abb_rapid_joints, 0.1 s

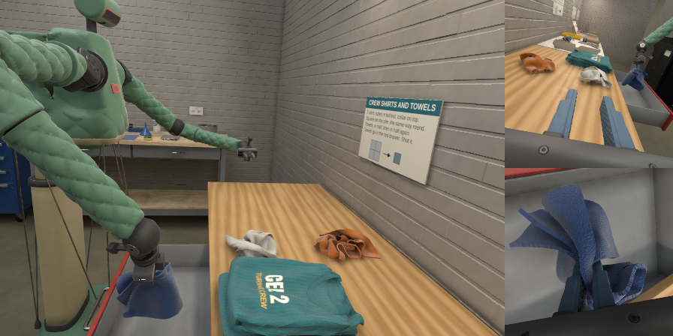R joints 24 94 -75 100 125 -42 -22, 397 -672 848, 0 46 -89, 1 89 46, 9. L joints 39 46 -55 86 147 -56 -96, 790 165 1029, 3 -100 -7, -100 -3 0, 30. Torso joints 872. Base. Camera 542 -1461 1387, 16 96 -24, 99 -14 7
T_ROB_R: MoveAbsJ [24.3,94.0,-75.4,100.3,125.2,-42.0,-22.0], vmax, fine, tool0;
T_ROB_R: g_MoveTo 9.2;
T_ROB_L: MoveAbsJ [39.5,45.5,-54.5,86.2,147.0,-56.4,-95.7], vmax, fine, tool0;
T_ROB_L: g_MoveTo 29.9;
Set_torso [872.1];
Set_base [0.0,0.0,0.0];

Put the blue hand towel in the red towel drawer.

T_ROB_R: MoveAbsJ [24.0,91.7,-76.4,95.8,133.4,-44.3,-30.5], vmax, fine, tool0;
T_ROB_R: g_MoveTo 4.6;
